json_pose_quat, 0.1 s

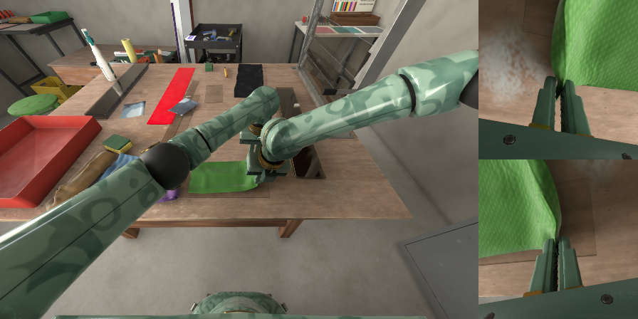R 468 -62 57, 14 14 -98, 5 -99 -13, 4. L 576 -52 55, 0 6 -100, 0 100 6, 8. Base. Head 0 50. Camera 182 0 498, 64 0 -77, 0 -100 0
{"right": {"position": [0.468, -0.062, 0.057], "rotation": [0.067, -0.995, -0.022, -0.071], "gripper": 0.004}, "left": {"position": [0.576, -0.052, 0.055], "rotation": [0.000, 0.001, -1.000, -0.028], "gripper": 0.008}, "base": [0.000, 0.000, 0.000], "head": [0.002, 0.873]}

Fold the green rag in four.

{"right": {"position": [0.468, -0.054, 0.064], "rotation": [0.058, -0.996, -0.018, -0.071], "gripper": 0.002}, "left": {"position": [0.575, -0.044, 0.063], "rotation": [0.000, 0.001, -1.000, -0.023], "gripper": 0.006}}
